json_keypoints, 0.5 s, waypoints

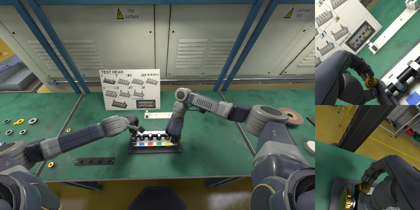R 395 -105 121, 0 0 -100, -93 38 0, 20, tips 14 29 124, 24 64 125, 7 65 125, -10 41 66, -21 39 59. L 450 126 120, 0 0 -100, -98 21 0, 21, tips 15 -27 125, 24 -63 126, 6 -63 126, -10 -40 66, -21 -39 60. Base. Camera 112 -1 711, 66 -1 -75, -2 -100 0
{"right": {"points": [394.4, -104.5, 240.6, 413.3, -112.6, 120.7, 375.8, -97.4, 120.6], "thumb": [14.3, 28.8, 124.2], "index": [23.8, 64.0, 125.2], "middle": [6.5, 64.5, 124.8], "ring": [-9.7, 40.6, 65.6], "little": [-21.2, 39.0, 59.3]}, "left": {"points": [449.6, 125.8, 239.8, 429.6, 130.2, 119.8, 469.5, 121.7, 119.8], "thumb": [15.2, -27.2, 124.6], "index": [23.7, -63.2, 125.9], "middle": [6.1, -62.9, 125.6], "ring": [-9.6, -40.0, 66.0], "little": [-21.4, -38.7, 59.7]}, "base": [0.0, 0.0, 0.000]}

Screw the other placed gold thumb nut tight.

{"right": {"points": [395.2, -105.1, 240.8, 399.7, -114.9, 120.8, 389.7, -95.9, 120.8], "thumb": [18.7, 59.5, 111.9], "index": [21.4, 48.7, 120.0], "middle": [5.5, 51.5, 119.8], "ring": [-9.7, 40.6, 60.3], "little": [-20.2, 40.0, 54.1]}, "left": {"points": [449.0, 125.4, 238.7, 441.8, 134.0, 118.8, 455.5, 116.6, 118.7], "thumb": [19.8, -65.7, 105.7], "index": [20.3, -43.6, 117.1], "middle": [5.0, -46.2, 116.1], "ring": [-9.6, -40.1, 61.2], "little": [-20.3, -40.2, 55.0]}, "base": [0.0, -0.1, 0.000]}
